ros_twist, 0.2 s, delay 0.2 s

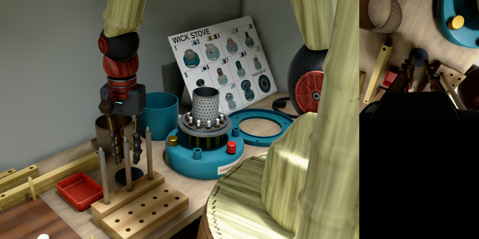R 506 -63 74, 1 0 -100, -90 -43 -1, 28. Camera -80 435 564, 57 -68 -46, -77 -64 -1

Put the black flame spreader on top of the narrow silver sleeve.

twist: {linear: {x: 0.003, y: -0.004, z: -0.087}, angular: {x: 0.00, y: 0.02, z: -0.05}}
gripper: {position: 0.000}
